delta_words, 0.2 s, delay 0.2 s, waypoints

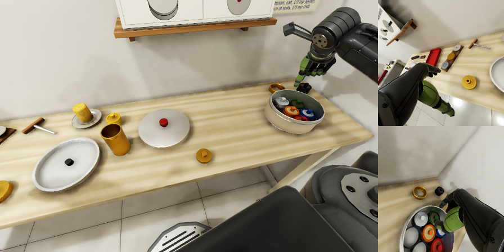R 406 310 492, 2 100 3, 71 -4 70, 20, tips 15 22 124, 15 71 125, 6 44 74, -10 40 66, -22 39 60. L -541 255 63, -2 100 2, 80 3 -60, 96, tips 15 12 123, 21 -106 124, 4 -106 125, -13 -107 122, -28 -104 102. Base. Camera 452, 0 75 66, 100 0 0

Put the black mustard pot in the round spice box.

R right 75 down 30 away 52 ccw 4 close 1t500500500i500500500m500500500r500500500l501500499 L near 1 tipaway 0 B500500500
